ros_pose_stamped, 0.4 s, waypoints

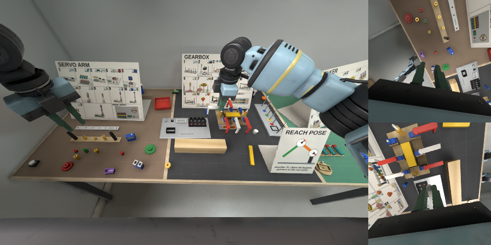R 585 -155 958, 0 0 -100, -100 3 0, 13. L 431 327 1026, 0 -1 -100, 80 -60 1, 24. Base. Head 0 49. Camera 193 0 1305, 66 0 -76, 0 -100 0
right_pose: {position: {x: 0.5853, y: -0.1547, z: 0.9576}, orientation: {x: 0.697, y: -0.717, z: 0.001, w: 0.002}}
right_gripper: {position: 0.0130}
left_pose: {position: {x: 0.4312, y: 0.3274, z: 1.0256}, orientation: {x: 0.895, y: 0.445, z: 0.000, w: 0.005}}
left_gripper: {position: 0.0242}
base: {forward: 0.0000, left: 0.0000, turn_left: 0.000}
head: {pan: -0.002, tilt: 0.856}

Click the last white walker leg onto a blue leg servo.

right_pose: {position: {x: 0.6209, y: -0.2092, z: 0.9636}, orientation: {x: 0.449, y: -0.893, z: 0.000, w: 0.002}}
right_gripper: {position: 0.0070}
left_pose: {position: {x: 0.4311, y: 0.3273, z: 1.0256}, orientation: {x: 0.895, y: 0.445, z: 0.000, w: 0.004}}
